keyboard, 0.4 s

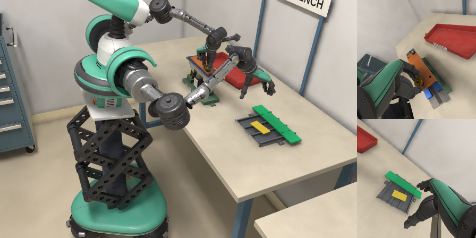R 321 680 1136, 1 100 0, 92 -1 40, 96, tips 15 -12 123, 21 106 124, 4 106 125, -13 107 122, -28 104 102. L 158 708 1417, 1 100 1, 30 1 -95, 17, tips 14 -30 124, 25 -62 125, 6 -62 125, -10 -43 56, -22 -42 51. Base. Camera 1750, 1 58 81, 100 -2 0

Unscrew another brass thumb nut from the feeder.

L> a1 f1 e5 x14 thumb -5 23 13 index 2 -12 4 middle 1 -12 6
